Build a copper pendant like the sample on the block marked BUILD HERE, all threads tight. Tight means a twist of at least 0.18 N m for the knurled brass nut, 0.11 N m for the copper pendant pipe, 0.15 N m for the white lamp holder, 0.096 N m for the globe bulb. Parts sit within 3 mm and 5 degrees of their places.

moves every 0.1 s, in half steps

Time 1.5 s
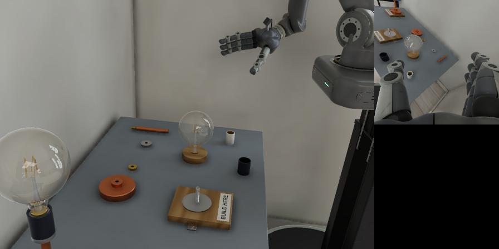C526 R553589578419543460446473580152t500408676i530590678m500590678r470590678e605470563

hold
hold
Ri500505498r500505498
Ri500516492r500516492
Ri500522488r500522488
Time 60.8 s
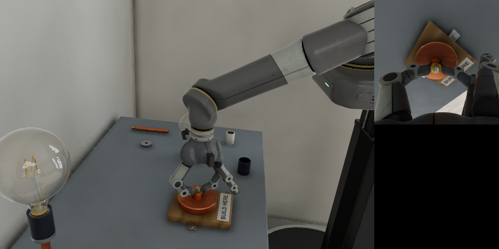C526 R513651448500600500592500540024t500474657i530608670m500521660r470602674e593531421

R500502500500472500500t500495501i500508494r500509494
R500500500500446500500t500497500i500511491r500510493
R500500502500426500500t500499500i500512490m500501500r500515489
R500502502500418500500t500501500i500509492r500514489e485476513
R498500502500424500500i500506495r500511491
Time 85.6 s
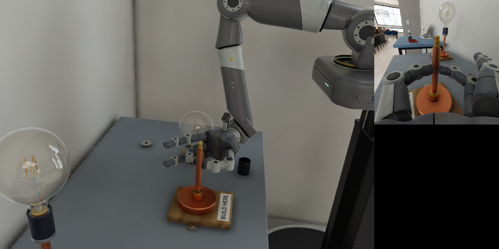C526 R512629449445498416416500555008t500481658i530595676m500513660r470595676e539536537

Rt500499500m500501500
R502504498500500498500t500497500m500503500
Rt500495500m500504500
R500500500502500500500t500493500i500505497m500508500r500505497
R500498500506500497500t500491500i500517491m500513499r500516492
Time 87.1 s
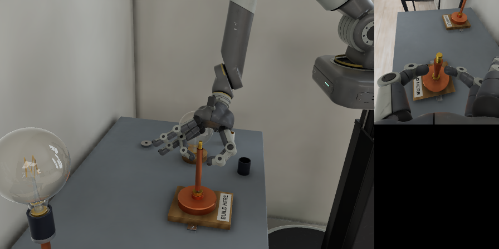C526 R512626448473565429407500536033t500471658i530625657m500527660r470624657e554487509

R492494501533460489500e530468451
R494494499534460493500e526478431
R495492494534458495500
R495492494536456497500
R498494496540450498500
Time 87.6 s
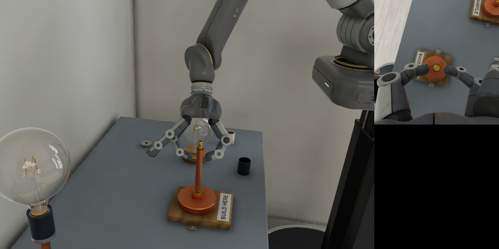C526 R512625448501586449400499497033t500471658i530625657m500527660r470624657e561481494

R499494494545446504500
R499492492547444508500
R501492494547440514500e543504398
R501494494546436518500
R503494494540430521500t500504500m500496500
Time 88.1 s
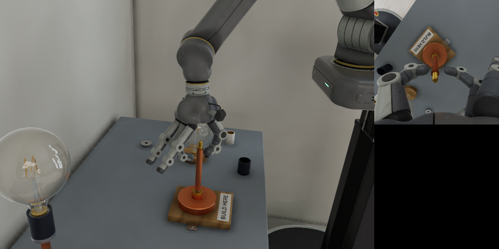C526 R512623447505599490417499444032t500471658i530625657m500527660r470624657e572480470

R504498496526420518500t500504498i500498501m500493497r500498502
R504500500513418511500t500504500i500499500m500497500r500501500
R502502502507428505500t500504498i500498502m500493497r500498502
R502500502504444502500t500508497i500494505m500488495r500493506
R502500500502464500500t500503500i500501499m500497501r500500499
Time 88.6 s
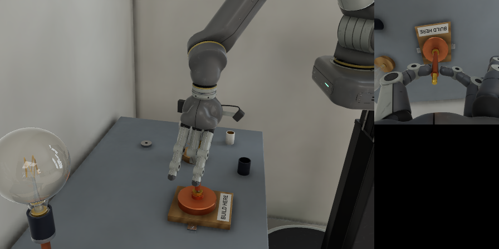C526 R512622447500600500468500405014t500477656i530620661m500515656r470618663e575479468

R500500500500480500500t500497501m500499503
Rt500501500i500504497m500500502r500507494
Rt500507497i500496504m500489495r500503498
Rt500514493i500493506m500481488r500498502
Rt500514492i500492507m500482488r500492506
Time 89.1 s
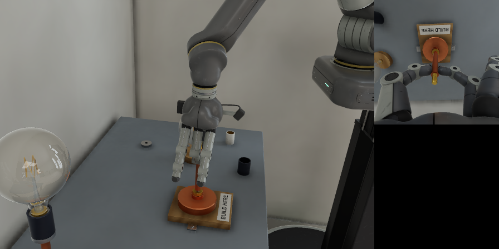C526 R512623447500600500474500404011t500479657i530619662m500512657r470619662e574479469

R500500500500510500500t500516492i500492506m500480488r500492506
R500500500500548500500i500492506r500492506
R498500500500586498500t500515493i500492506r500492505e517508462
R498500500500602498500i500492505m500479488r500492505
R500500500502602500500i500496503r500493504
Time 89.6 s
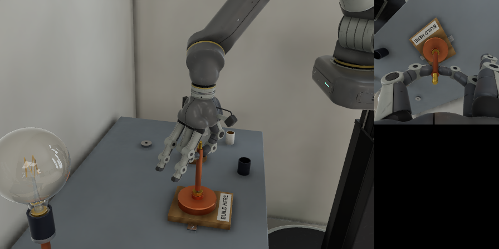C526 R512622448500600500420500439010t500480657i530607671m500513658r470606671e577480463

R500500500502604500500r500493504
R500500500500604500500i500498501r500493504
R502502500500604500500i500500499e522518456
R502502500500604500500
R502502500500602500500
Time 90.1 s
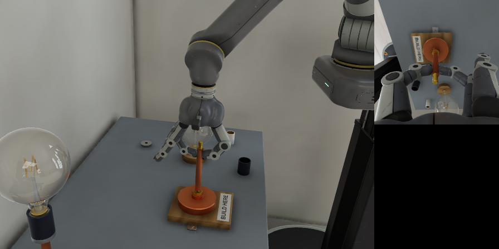C526 R512622448499600500406499534010t500480657i530602674m500513658r470599675e583484452

R504502500500602498500
R504502500500604498500e524530454
R504502500500604500500
R504502498500602500500
R504502498500602498500
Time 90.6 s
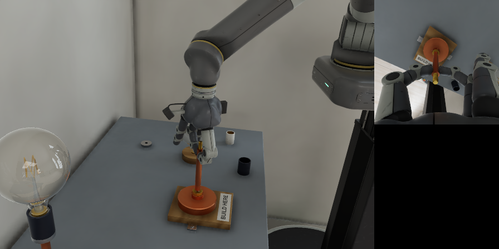C526 R512622449500600501478499597010t500480657i530602674m500514658r470599675e589492441

R504502498498604498500
R504502496498604500500e524542456
R504502496500602500500
R504502496500602500500
R504502496498604500500
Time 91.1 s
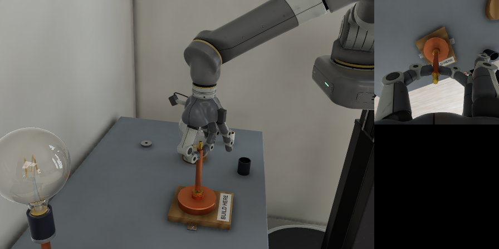C526 R513622449500600501570500571010t500480657i530602674m500514659r470599675e596503430

R504502496498596500500t500510495i500504497m500484491r500499500
R501502494500564500500t500503499i500502499m500495498
R502502496500534500500t500499500i500501500m500501500r500501500
R502502496t500498500m500502500r500501500
R502502498500502500500t500496500m500502500
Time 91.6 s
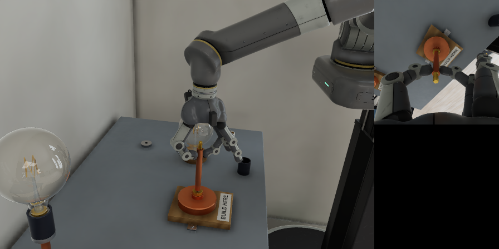C526 R513623448500600500594500535015t500478658i530602674m500516659r470599675e598510425

Rt500495500i500502499m500504500r500501499
Ri500512492m500506500r500513492
Rt500499500r500515490
Ri500515489m500503501r500516489
R500500502i500510492r500514489
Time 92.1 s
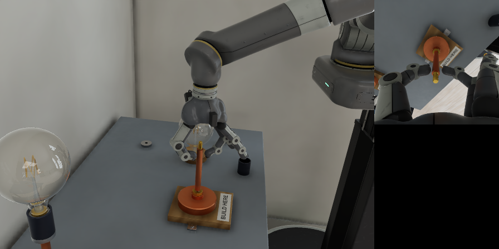C526 R513623448500600500593500536024t500475658i530615666m500522660r470615664e599510425

R500500504r500511492
Ri500505496
R500500502r500503497
Rr500501499
Ri500505495
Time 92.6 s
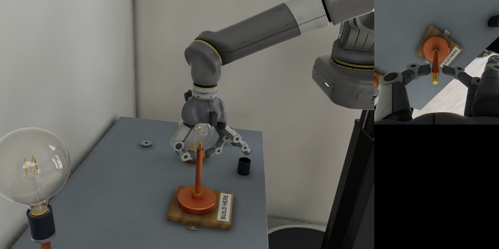C526 R513623448500600500593500536024t500475658i530620661m500522660r470624657e598510425

R500500502500476500500i500505496
R500500502500430500500i500505496e489474517
R498500502500400500500
R498500502500394500500i500503497
R498498500500392500500
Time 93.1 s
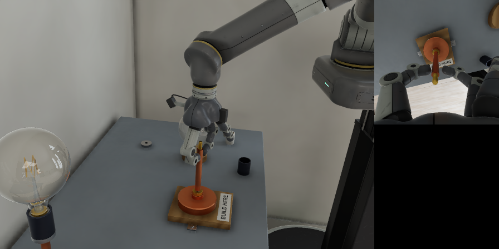C526 R513623449500600500542500591024t500475658i530625657m500522660r470625657e595502431

R498498500500392500500
R498498500500392500500
R498500500500392500500
R498500500500392500500e479468540
R500498500500392500500
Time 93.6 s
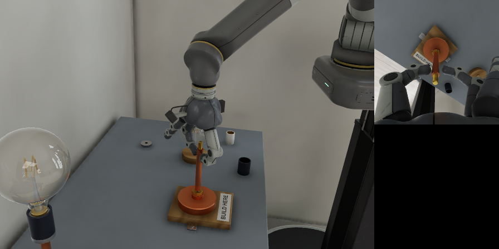C526 R512623449500600500442500582024t500475658i530625657m500522660r470625657e588490443

R500498500500392500500
R498498500500394500500
R500500498500394500500
R500500498500392500500e479482538
R500500500502392500500
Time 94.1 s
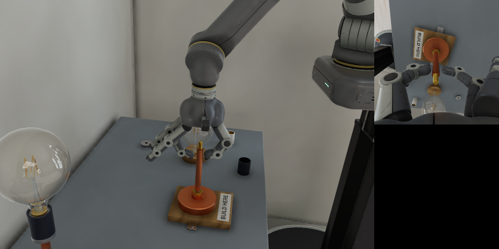C526 R512623448500600500400500491024t500475658i530625657m500522660r470625657e581483455

R500500498502394500500
R502500498500394498500
R502498500500394498500
R502498500500392500500
R502500500500392500500e483492536
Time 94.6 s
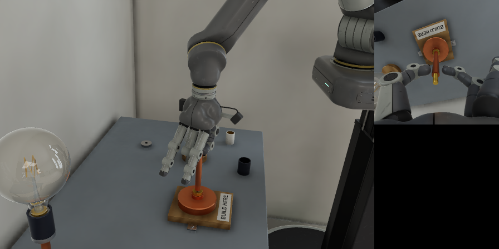C526 R512623448500600500458500409024t500475658i530625657m500522660r470625657e575479466

R502500500500394500500
R502500500500394498500
R500500502500392500500t500505500m500495500
R500500502500392500500
R502500500500414500500m500495500
